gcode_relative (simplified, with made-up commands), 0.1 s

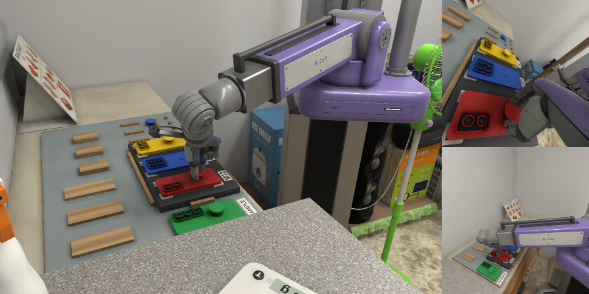R 324 -388 64, 0 0 -100, -100 0 0, 32, tips 15 24 122, 24 72 123, 7 71 123, -8 28 64, -17 31 56. Base. Camera 1094 -257 526, -89 -8 -45, -9 100 0

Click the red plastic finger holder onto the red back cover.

G91 G1 X0.0 Y0.0 Z0.0 A0.0 B0.0 C0.0 S36.2
M100 (thumb) 0.0 -1.7 0.0
M100 (index) 0.2 2.7 0.1
M100 (middle) 0.0 1.8 0.2
